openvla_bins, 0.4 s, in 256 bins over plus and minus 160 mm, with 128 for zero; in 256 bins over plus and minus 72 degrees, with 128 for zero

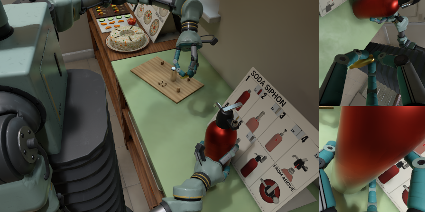R 211 163 917, 57 -36 74, 81 40 -43, 110, tips 0 -77 146, 48 30 148, -47 29 148. L 104 -119 989, -4 99 -11, 33 -9 -94, 14, tips 0 12 146, 13 -8 146, -15 -8 146. Base. Camera 850, 0 -73 -69

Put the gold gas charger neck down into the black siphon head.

128 128 128 128 128 128 170 128 128 128 128 128 128 128 128 128 154 139 53 103 141 128 0 128 128 128 127 128 128 129 128 128 128 128 128
